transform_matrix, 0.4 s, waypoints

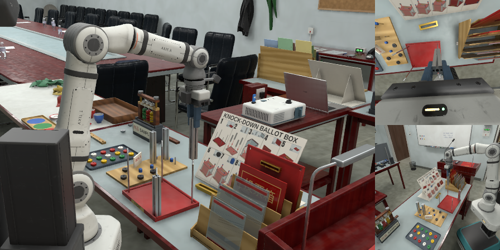R 331 -351 320, 0 -1 -100, -79 -61 0, 22. Base. Camera -964 -350 755, 95 2 -32, 2 -100 2
matrix: 0.611 -0.791 0.002 0.331 -0.791 -0.611 -0.007 -0.351 0.006 0.003 -1.000 0.320; gripper: 0.022
base: 0.000 0.000 0.000

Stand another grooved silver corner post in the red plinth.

matrix: 0.611 -0.791 0.002 0.331 -0.791 -0.611 -0.006 -0.351 0.006 0.003 -1.000 0.202; gripper: 0.000
